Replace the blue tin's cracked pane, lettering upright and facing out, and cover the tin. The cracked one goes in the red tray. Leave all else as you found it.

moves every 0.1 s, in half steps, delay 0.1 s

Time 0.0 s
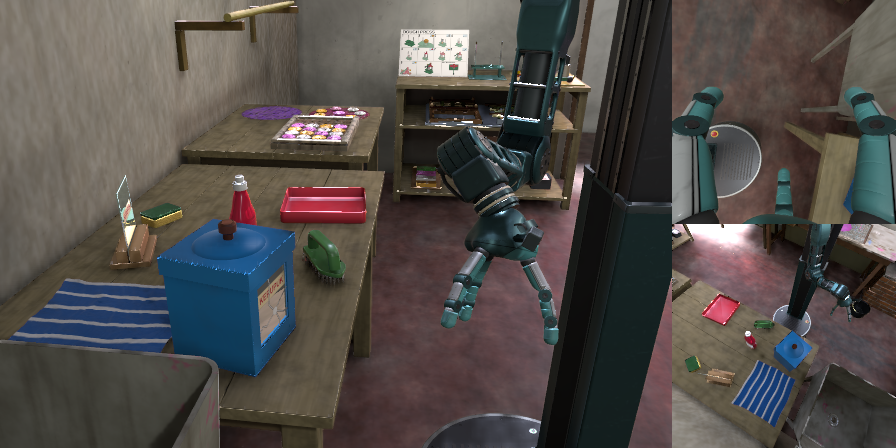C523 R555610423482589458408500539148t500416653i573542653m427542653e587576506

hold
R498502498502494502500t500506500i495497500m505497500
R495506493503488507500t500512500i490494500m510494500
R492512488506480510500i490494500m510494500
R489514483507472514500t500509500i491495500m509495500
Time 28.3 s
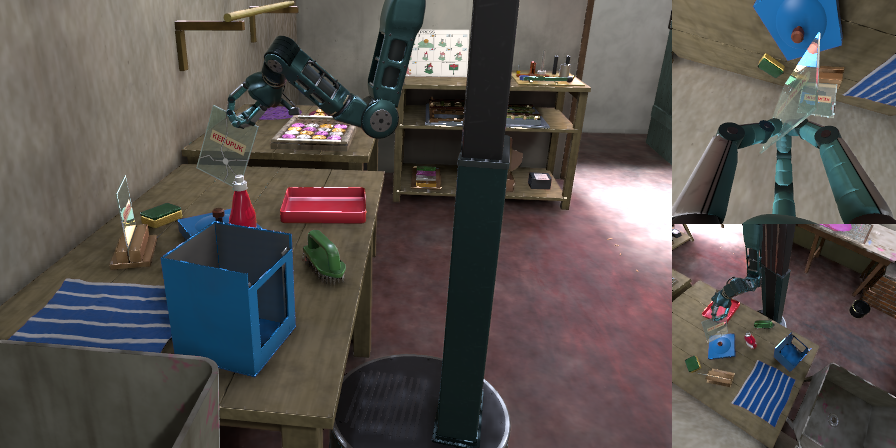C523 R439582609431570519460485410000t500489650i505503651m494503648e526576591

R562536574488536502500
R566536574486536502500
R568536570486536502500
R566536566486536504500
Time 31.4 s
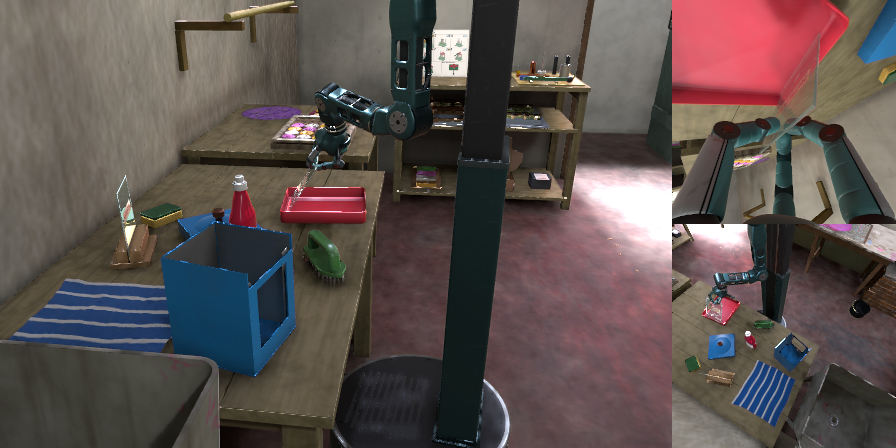C523 R484627659453577544416447503006t500486650i508505651m491505649e544577589

R518512500492494496500t500495501i508505501m494503502
R530528502488490494500t500490502i512507502m489506503
R536542502484490492500t500495501i506504501m493504502
R536554502480490492500t500490501i509505501m490506502
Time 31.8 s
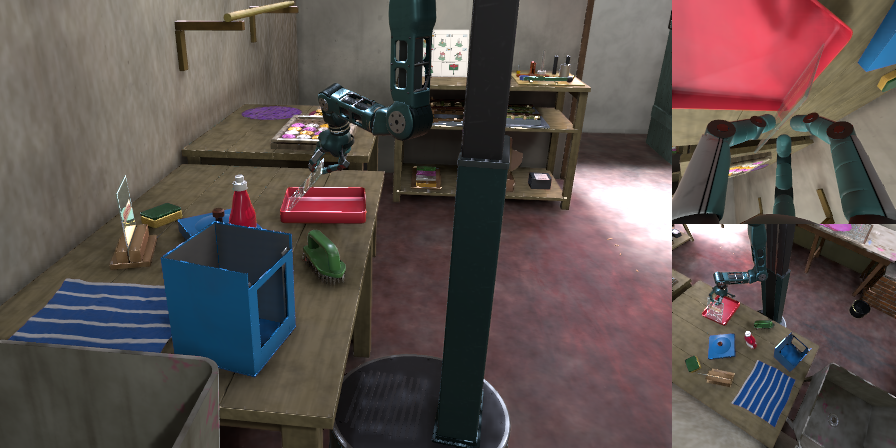C523 R487630659453580538414449502022t500478651i516510652m485509650e544577589

R530562502480490492500t500496500i504502500m495503501
R526568502482490492500t500492500i507504500m492504501
R522566504482490490500t500487500i510506500m490506500
R518558504480492490500t500486500
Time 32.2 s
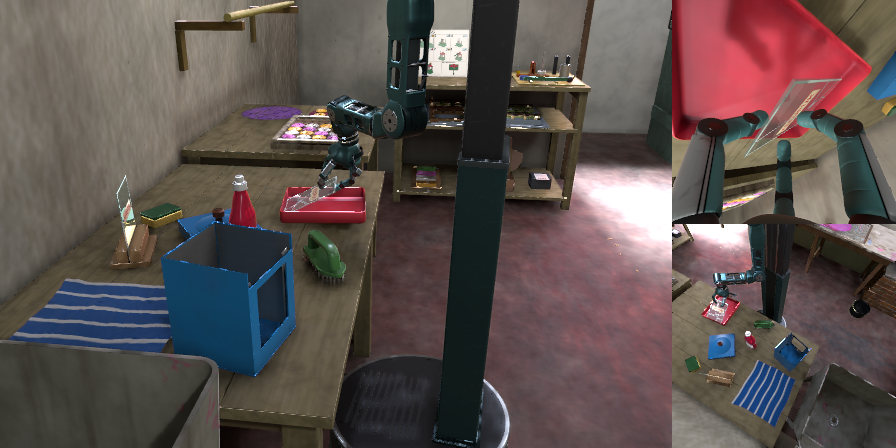C523 R494643659456587523411454502041t500470652i524514652m476514652e541577592

R514548504480492492500t500492500m493504500
R512534502480492492500t500499500
R510522502482492490500
R510512502488494488500t500503500
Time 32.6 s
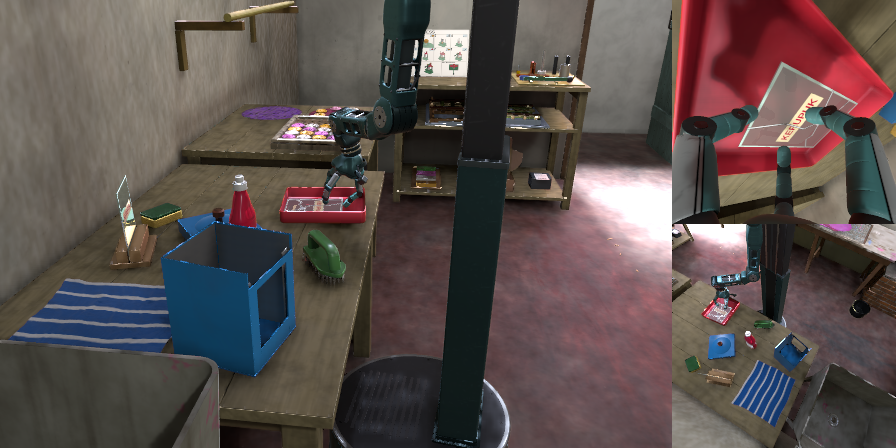C523 R498654659460592507408460503062t500457652i533519652m467519652e536576600

R512504500496498488500t500504500
R512498498500500492500t500503500
R512492498
R512482500
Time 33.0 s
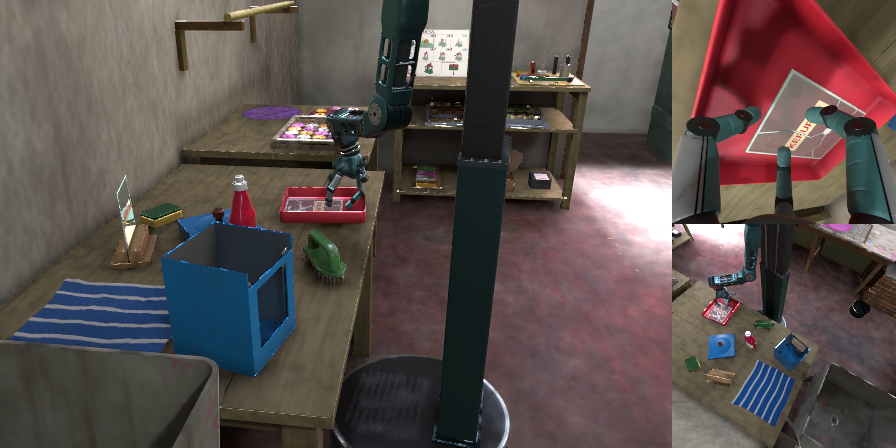C523 R500655659467594501406467502060t500461653i533519652m467519652e534576604

R508474500
R504482500
hold
hold
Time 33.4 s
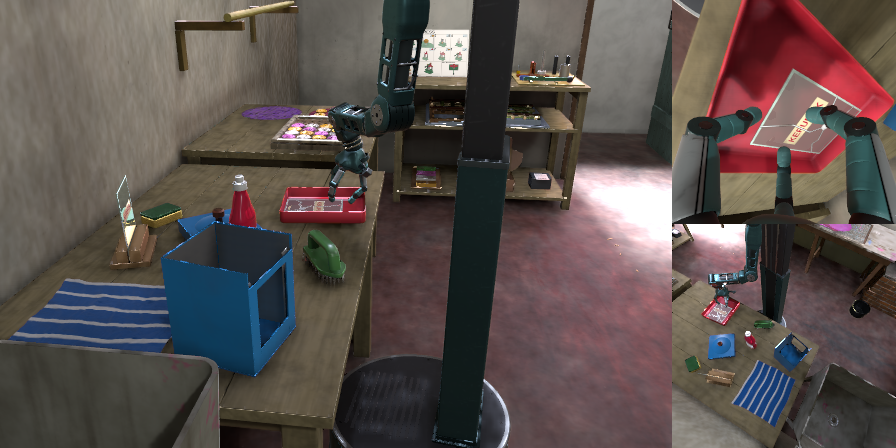C523 R502651659467594501406467502060t500462653i533519652m467519652e535576602

R500500500
R500494500t500503500i498499500m502499500
R500474500t500508500i493496500m507496500
R498454500500502500500t500512500i490494500m510494500
R490454496498514502500t500512500i490494500m510494500
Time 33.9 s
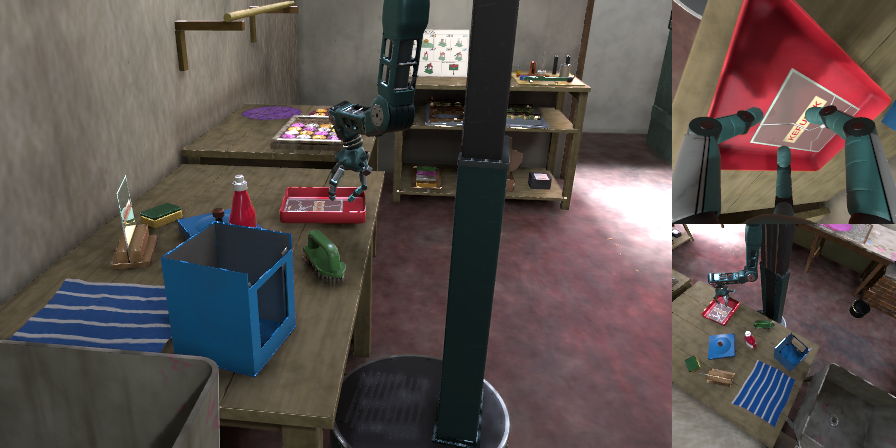C523 R502647659467594501406467503052t500466653i530517653m470517652e536576601

R480468492498526504500m507496500
R468480486498534506500t500507498i491495497m509495497
R458488482498536506500t500502500i498499500m502499500
R450494480496536508500t500502499i497498499m503498499
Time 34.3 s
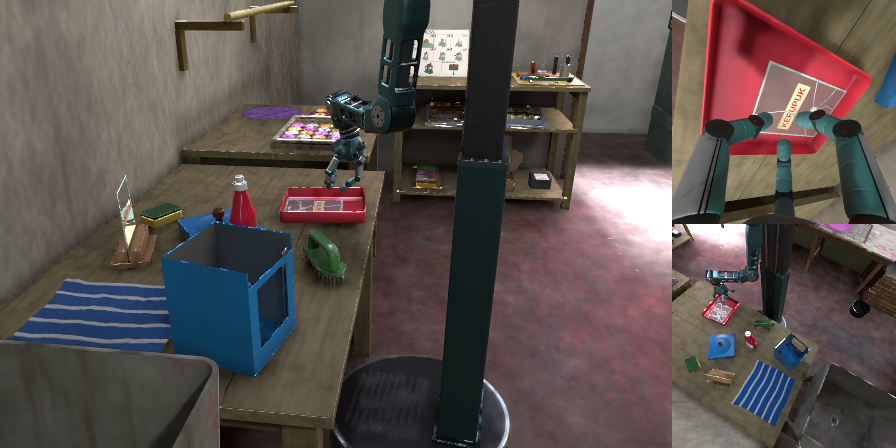C523 R498641658465594506408465518032t500477652i521512652m479512652e536576601

R442496480496536508500t500511496i487492494m513492494
R440498476494538508500t500501501i500500501m500500501
R436498474494538508500t500504499i495497498m505497498
R434496472492536508500t500495503i506504504m494504504
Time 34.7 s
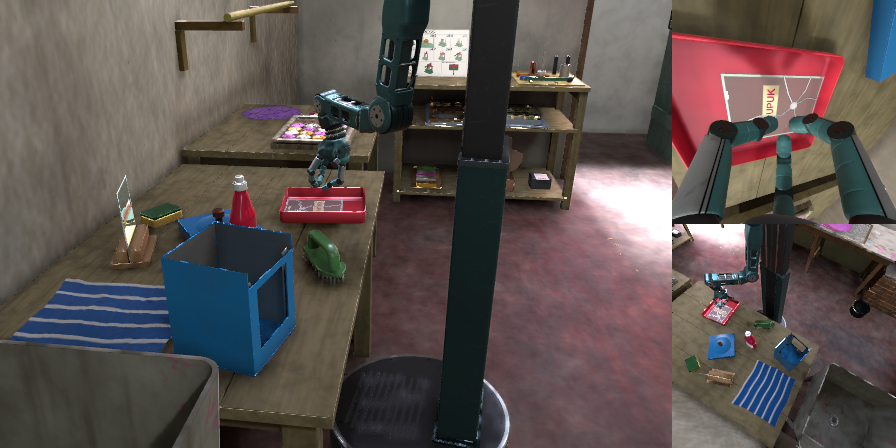C523 R485640652463592514421461547016t500483651i514508650m486508650e533576601

R434494472492536508500t500497501i504502502
R432490472490536506500
R432484470488536506500
R432478470488536504500
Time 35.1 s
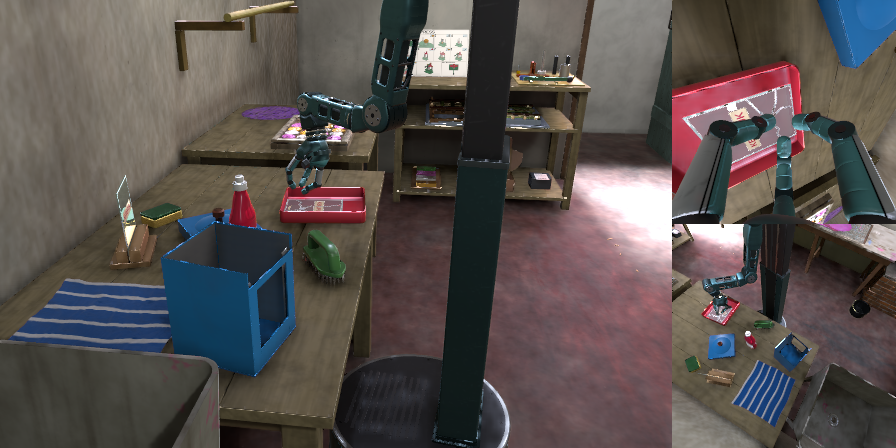C523 R472639647463591518435461566025t500479652i518510652m482510652e530576603

R432474470488536504500
R432470468486536504500
R432468468484534502500
R432466468484534502500
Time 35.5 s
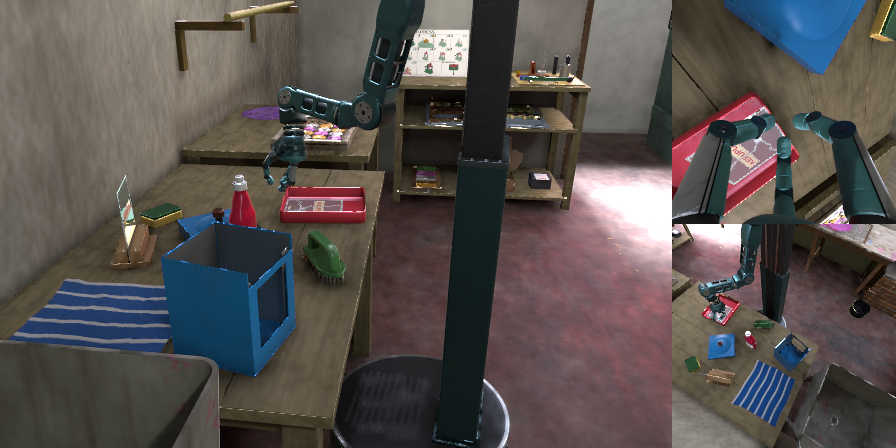C523 R457634640466592520457466584026t500479652i518511652m482511653e523574605

R432462468484534502500
R434460468484534502500
R434458468484536502500
R434458466484536500500
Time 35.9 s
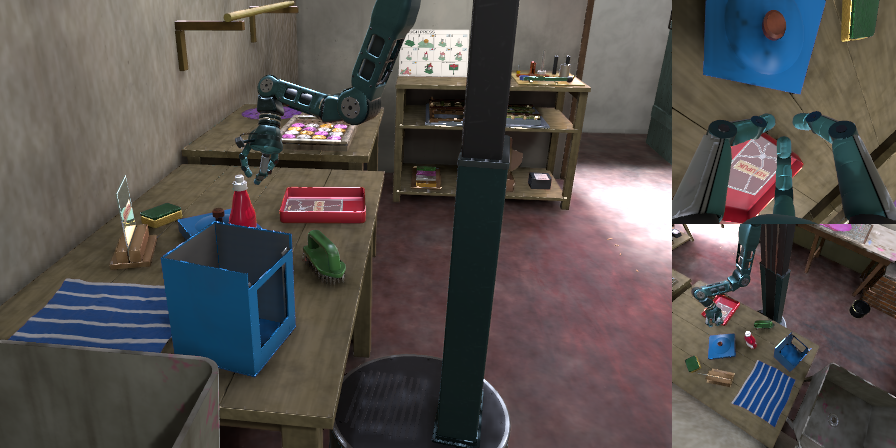C523 R443626633470594517480476595026t500479652i518511652m482511653e514571608

R436456466484534500500
R436456466484534500500
R436456466482534500500
R436452466482534500500
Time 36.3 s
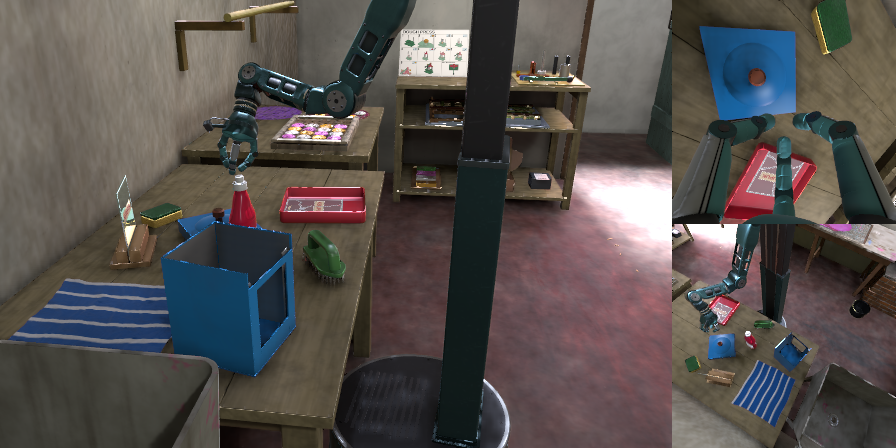C523 R429616625474596513506488599026t500479652i518511652m482511653e504567609

R436452466484534500500
R436452466484534498500
R438452464482532498500
R440450466482534498500
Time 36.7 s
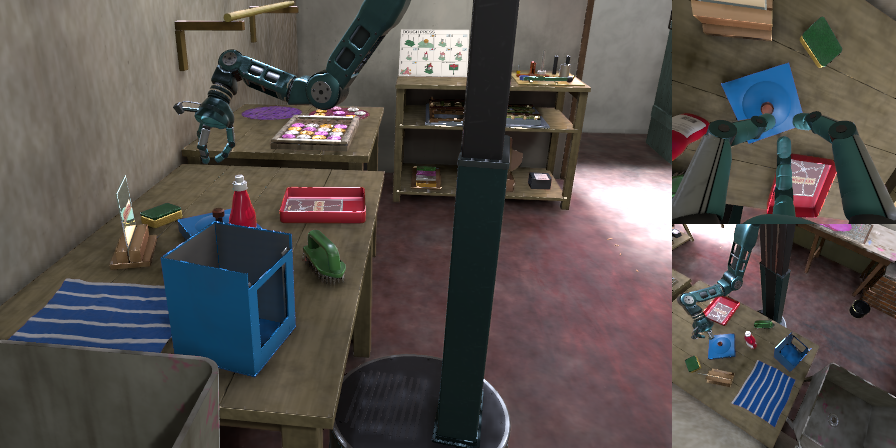C523 R415606618478597507531500595026t500479652i518511652m482511653e494561609

R440452466484534498500
R440452466484534498500
R442450466482534496500
R442450464482532496500
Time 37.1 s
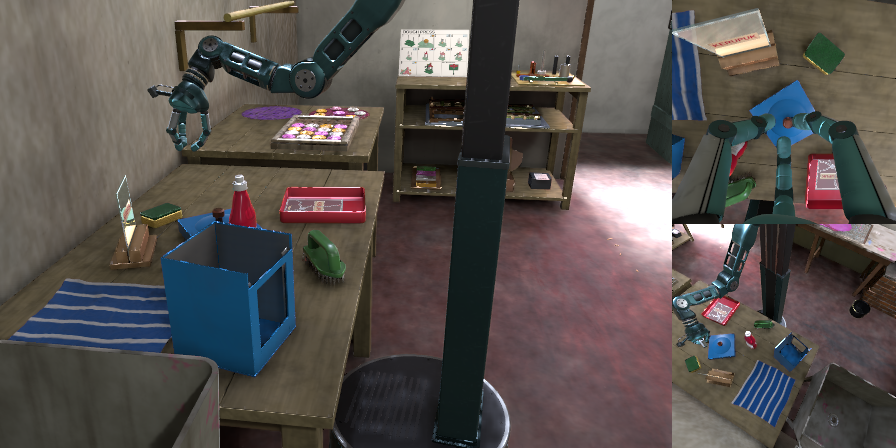C523 R402596610481598500554510584026t500479652i518511652m482511653e484554608

R442450466482532496500
R444450466482532496500
R446450466482534496500
R448452466482532494500
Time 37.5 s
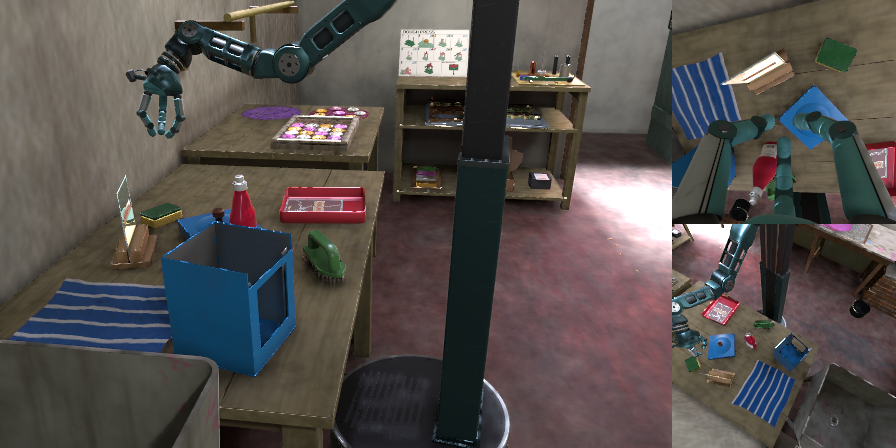C523 R389585602484598491573518566026t500479652i518511652m482511653e475545606

R448452466482532494500
R448450466482532494500
R450450466482532496500
R454452468482532496500
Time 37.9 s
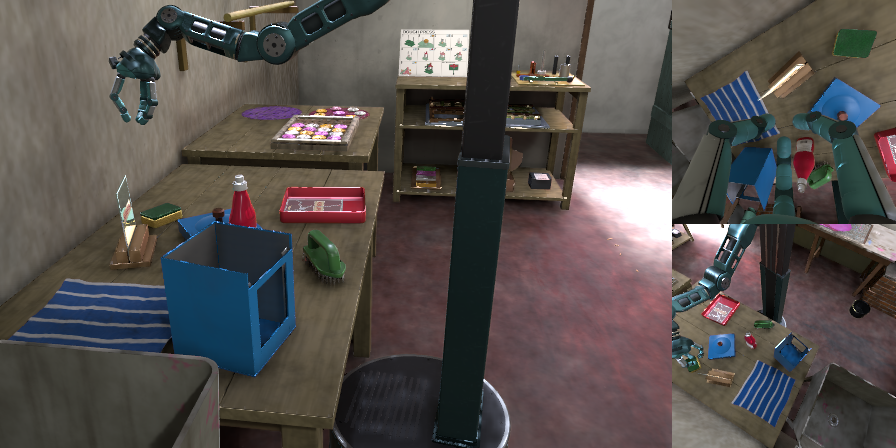C523 R377573594486597480589522541026t500479652i518511652m482511653e464530603

R460456470482528494500
R468462476486522496500
R478474484492516498500
R488488492496510500500
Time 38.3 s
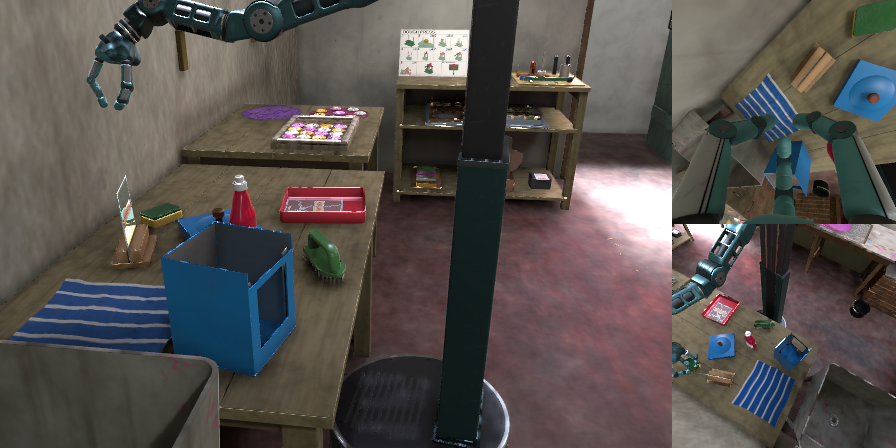C523 R369564587485595472595522521026t500479652i518511652m482511653e460519601

R496496498
hold
hold
hold
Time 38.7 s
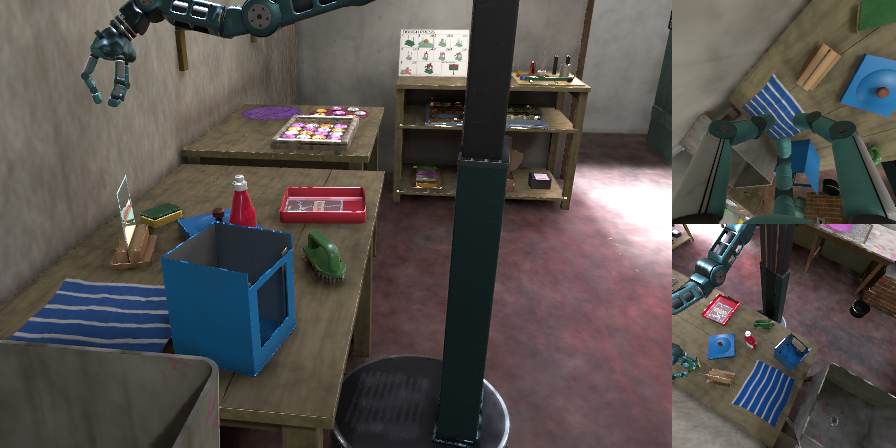C523 R368563587484594471596522518026t500479652i518511652m482511653e460519600

R500506500e498502502
R500516500e498514502
R500528500e500528502
R500540500e500536502
R500546500e500536502
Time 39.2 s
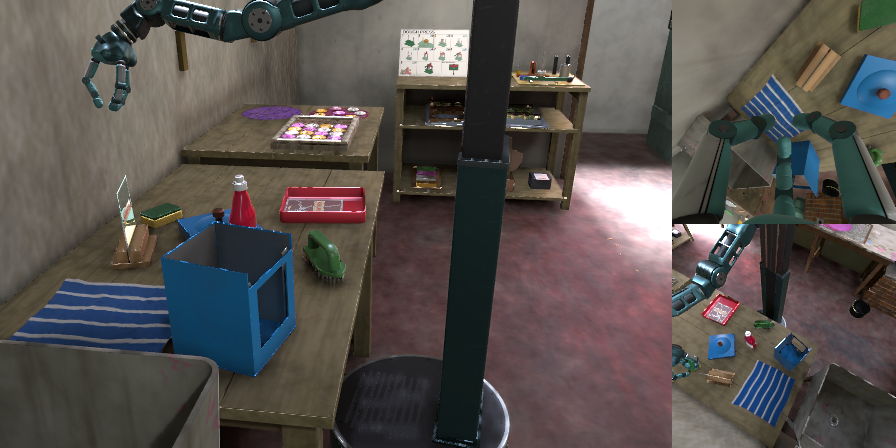C523 R368567587484594471596522518026t500479652i518511652m482511653e460522600

R500540500e500534502
R500536500e500534502
R500534500e498534502
R500534500e498536502
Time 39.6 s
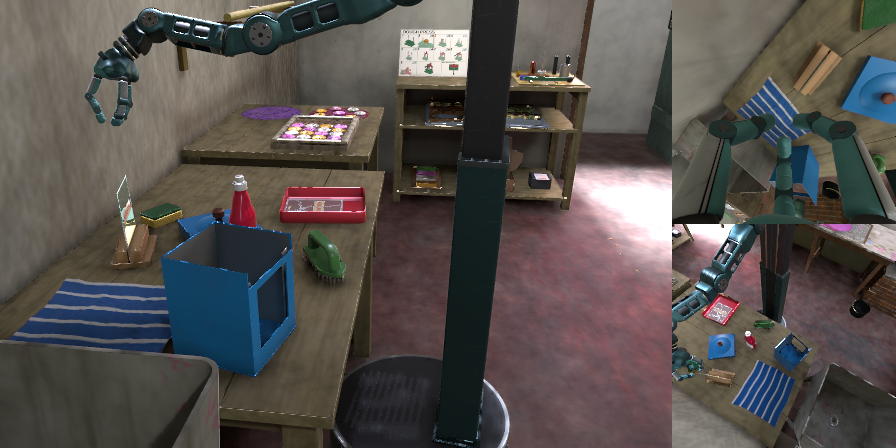C523 R368576587484594471596522518026t500479652i518511652m482511653e460529600

R500536500e500538502
R500538500e500536502
R500534500e500534502
R500532500e498534502
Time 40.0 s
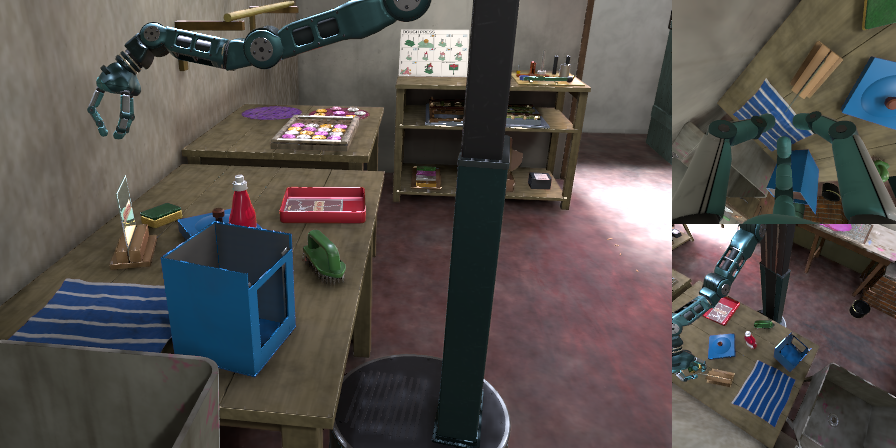C523 R368584587484594471596522518026t500479652i518511652m482511653e460537600

R500532500e498536502
R500538500e500538502
R500538500e500538502
R502538500e498538502
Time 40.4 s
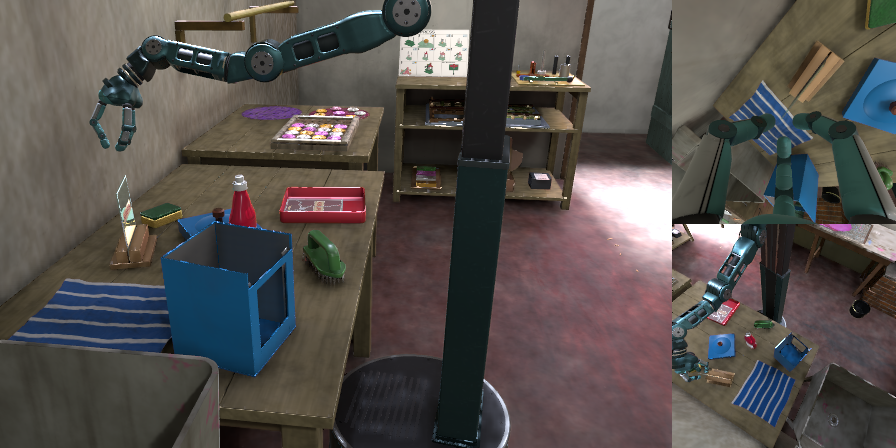C523 R368591587484594471596522518026t500479652i518511652m482511653e460545600

R500534500e500534502
R500534500e498534502
R500534500e498536502
R500536500e500538502
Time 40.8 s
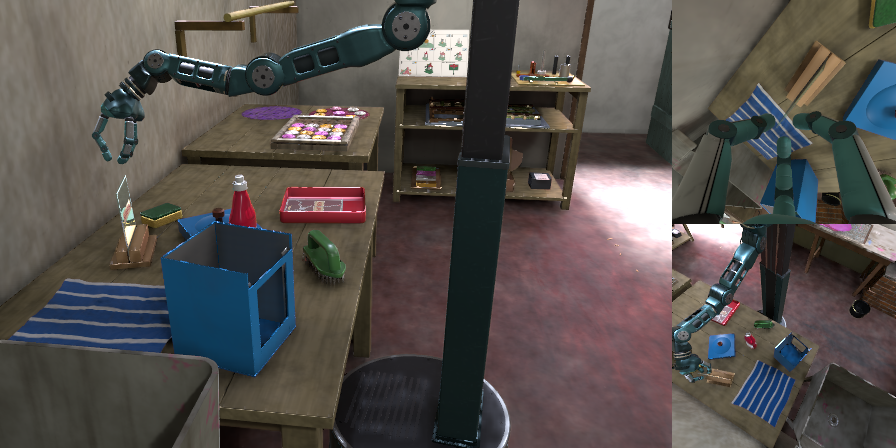C523 R368599587484594471596522518026t500479652i518511652m482511653e460553600

R500536500e500536502
R500532500e500534502
R500524500e498532502
R500512500e498524502
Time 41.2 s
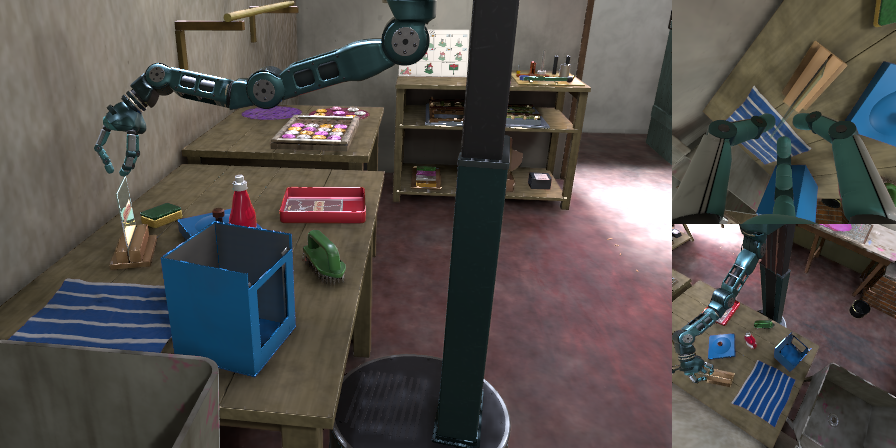C523 R368607587484594471596522518026t500479652i518511652m482511653e460560600

hold
hold
R502502500
hold
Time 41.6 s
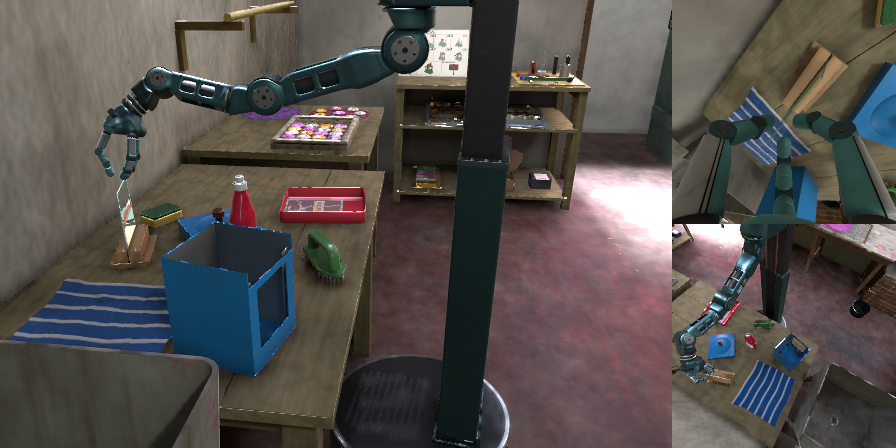C523 R368608587484594471596522518026t500479652i518511652m482511653e460564600

Rm501500500
R500510500t500503500i498499500m502499500
R502524500t500507497i491495496m510494495
R504534500498500498500t500502500i498499500m503499500
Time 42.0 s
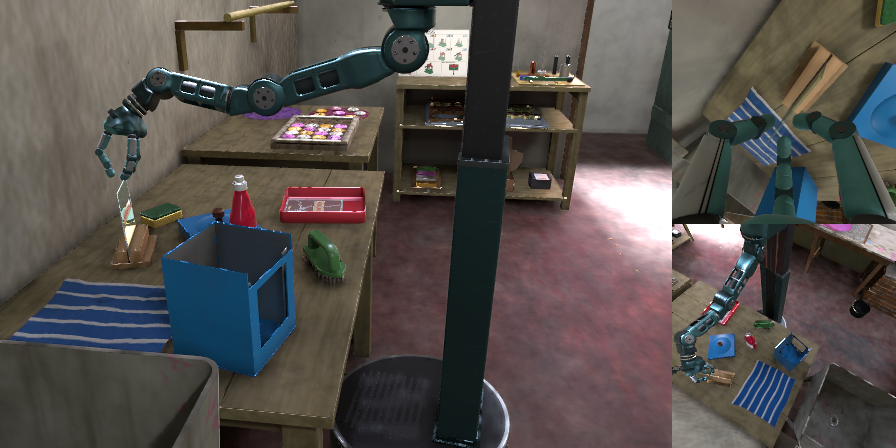C523 R368610587484594471596522518024t500480652i518510652m483510653e460565600

R504536500t500504499i495497498m506497498
R500530500t500508497i490494495m510494495
R500528500t500503501i498499501m502499501
R500518500t500501502m500500503
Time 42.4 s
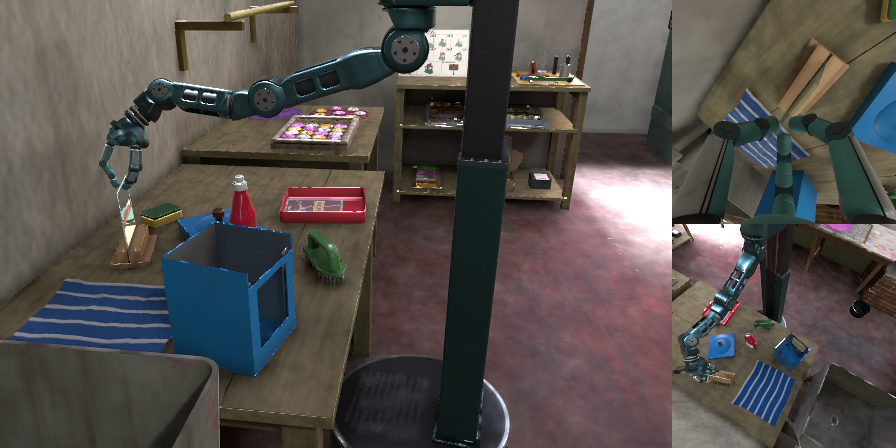C523 R368616587485594470596521518010t500486651i511507650m489506650e460565601

Rt500495502i502501504m498501504
Ri499499502m502499502
Ri497498501m504497500
Ri495497500m505497500
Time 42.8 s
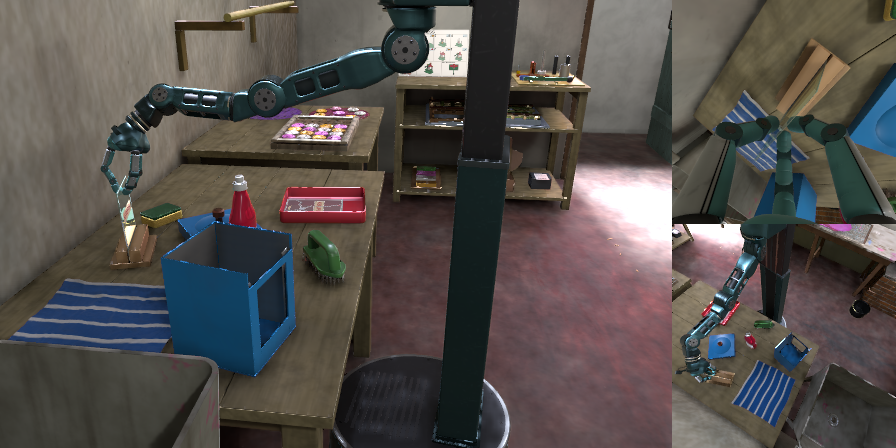C523 R368618587484594470596521518011t500483652i511506653m490506653e460565601

Ri495497499m505497499
Rt500501500m502499499
Rt500512495i486492490m514492490
Rt500501500i497498499m502499499
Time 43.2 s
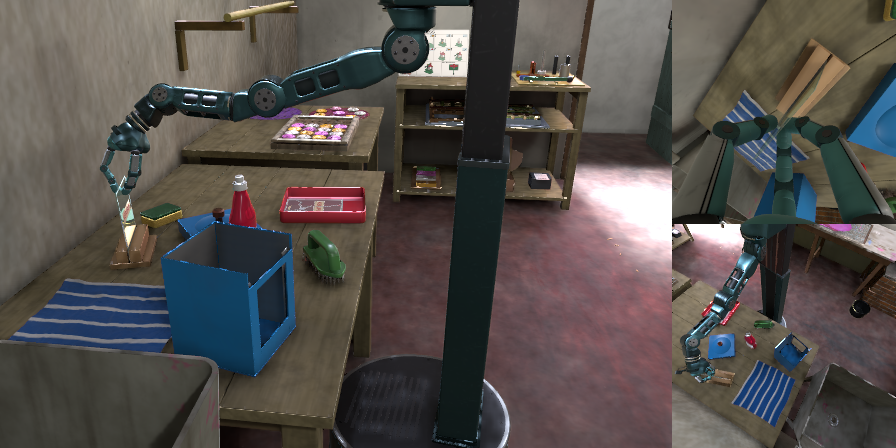C523 R368618587484594470596522518006t500482652i508504653m494504653e460565601

R506494500t500501501i497498500m502499500
R518482502t500507497i487493492m512493492
R528472506t500518490i475486481m524486481
R532466508t500525484i467481470m533481470
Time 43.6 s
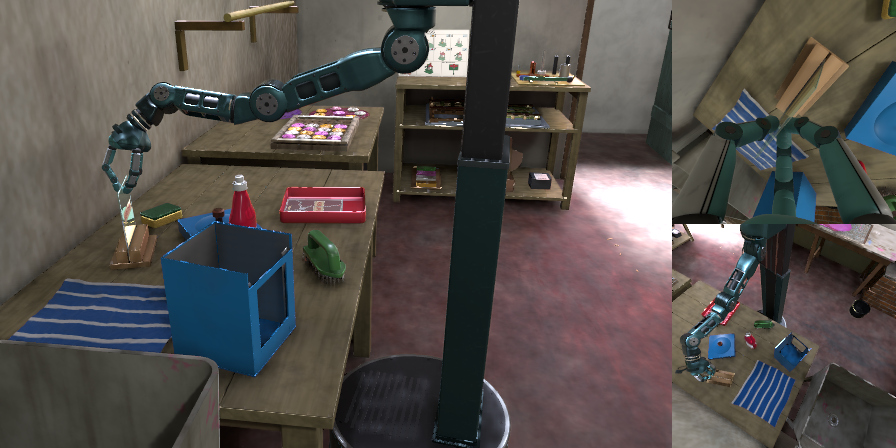C523 R370617587484594470596522518003t500485652i507504653m494503653e462569600

R532466506t500522486m532482471
R530468504i469482472
R524474504m531482472
hold
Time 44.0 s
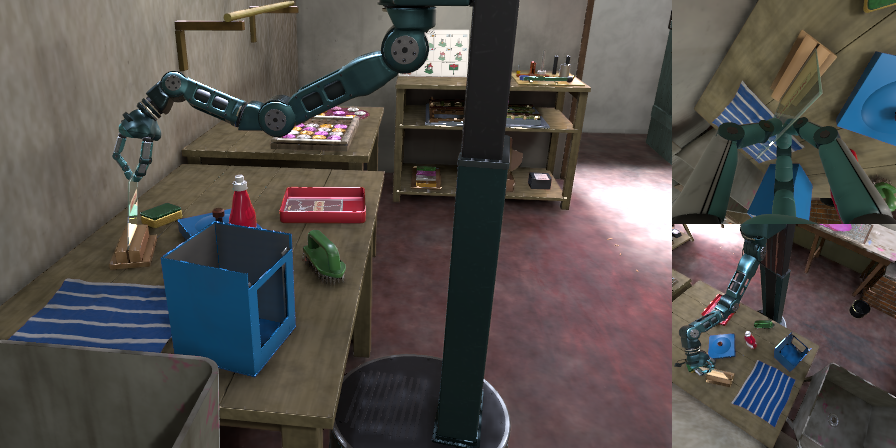C523 R377610588484594470596522518000t500489650i506503652m495503652e466578601

R502496500
Rt500520488
hold
hold
